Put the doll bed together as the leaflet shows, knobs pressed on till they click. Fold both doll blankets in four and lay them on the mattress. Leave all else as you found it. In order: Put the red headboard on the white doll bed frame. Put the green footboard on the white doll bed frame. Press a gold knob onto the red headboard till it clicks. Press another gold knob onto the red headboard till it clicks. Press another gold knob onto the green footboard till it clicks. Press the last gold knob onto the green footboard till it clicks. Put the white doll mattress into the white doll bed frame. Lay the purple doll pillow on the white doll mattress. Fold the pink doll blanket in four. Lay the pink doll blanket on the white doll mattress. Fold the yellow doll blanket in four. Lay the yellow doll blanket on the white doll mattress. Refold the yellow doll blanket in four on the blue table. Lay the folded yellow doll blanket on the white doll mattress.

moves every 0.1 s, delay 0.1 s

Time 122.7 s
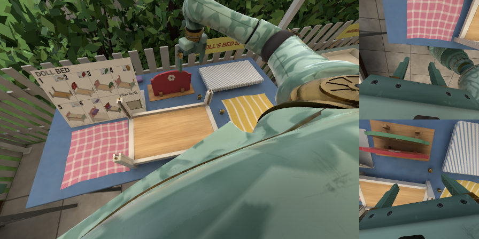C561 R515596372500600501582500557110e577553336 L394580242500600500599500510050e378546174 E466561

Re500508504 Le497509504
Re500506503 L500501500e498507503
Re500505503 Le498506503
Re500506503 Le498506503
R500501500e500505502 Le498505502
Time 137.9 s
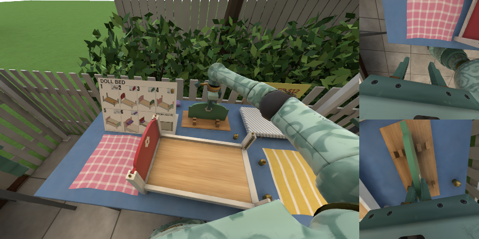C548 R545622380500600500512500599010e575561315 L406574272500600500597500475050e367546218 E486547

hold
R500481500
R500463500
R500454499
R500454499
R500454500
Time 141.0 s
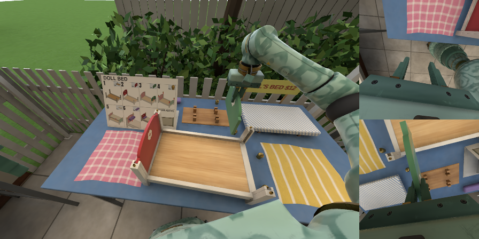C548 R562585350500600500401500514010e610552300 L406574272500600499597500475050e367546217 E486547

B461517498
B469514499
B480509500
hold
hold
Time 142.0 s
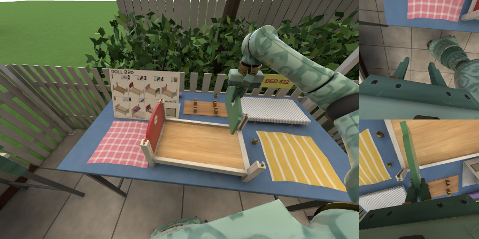C547 R562585350500600500401500514010e610552301 L406574272500600500597500475050e367546218 E486547

hold
hold
R506483488
R513468476
R518466468e525472479
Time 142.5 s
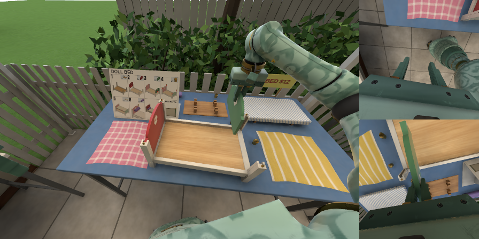C548 R564580347500600500401500514010e612551300 L406574272500600500597500475050e367546217 E486547

R520474464
R521488461
R522502460
R522514461
R520520465
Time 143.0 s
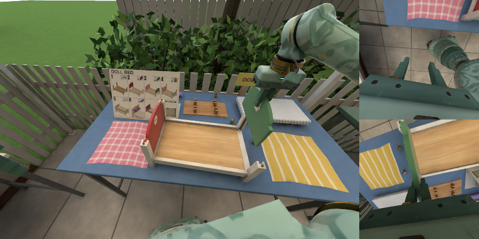C548 R574573329500600501401500514010e626542285 L406574272500600500597500475050e367546218 E486547

R512514478
R504504491
R500500499500501500500
R500500500
R501499499500500500500
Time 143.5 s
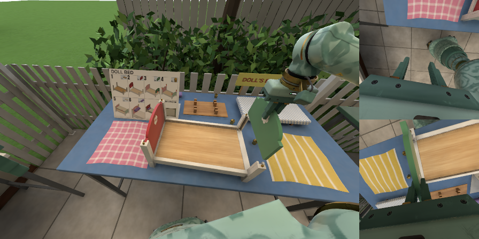C548 R579579319500600500401500515010e632542274 L406574272500600500597500475050e367546218 E486547

hold
hold
hold
R499505499
R499510498
R500512498
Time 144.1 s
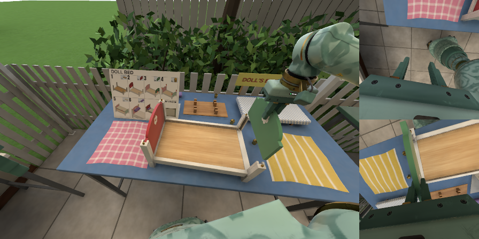C548 R579579319500600500401500515010e632542274 L406574272500600500597500475050e367546218 E486547

R500513499
R500513500
R500515500
R500525499
R500536499
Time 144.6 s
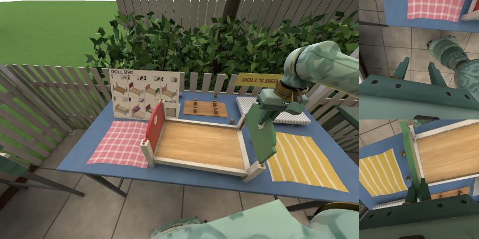C548 R579588319500600500401500514010e633543273 L406574272500600500597500475050e367546218 E486547

R501541499
R501540499
R501530499
R501518499
R501508500
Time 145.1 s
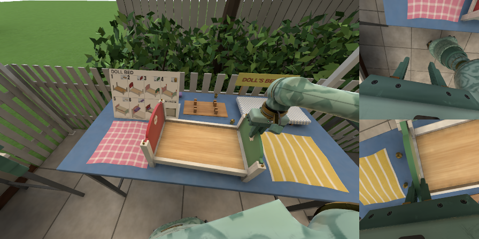C548 R579607319499600500401499514010e633546272 L406574272500600500597500475050e367546218 E486547

hold
R501503499
hold
R501503499500500499520
R500501499
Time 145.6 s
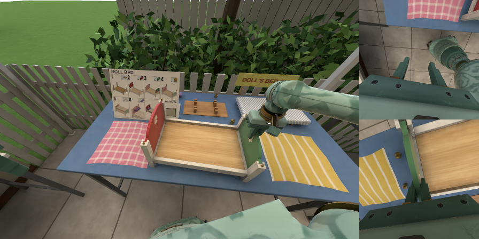C547 R579609319499600500401499514010e633546272 L406574272500600500597500475050e367546218 E486547

R500494500500500500518
R500471501
R500452502500502500500
R500458507500512500500
R501475513500523500500
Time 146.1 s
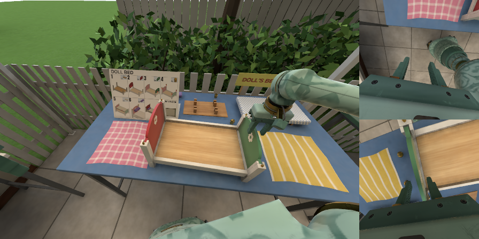C548 R579598320500600501401500515039e633544272 L406574272500600500597500475050e367546218 E486547

R502485518500528500500
R503489519499530500503
R502491518499530500500
R502492518500530499500
R503493518500530499500
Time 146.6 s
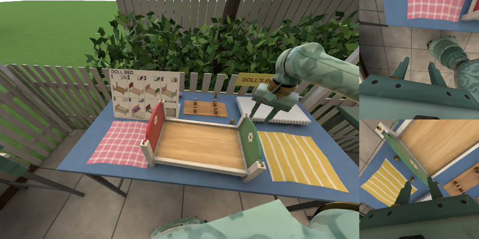C548 R580589329500600500421500562042e630545278 L406574272500600500597500475050e367546218 E486547

R503493519501530500500
R503495521501530500500e492496513
R503497522500530500503
R503498522500530500500
R503499521500530499500
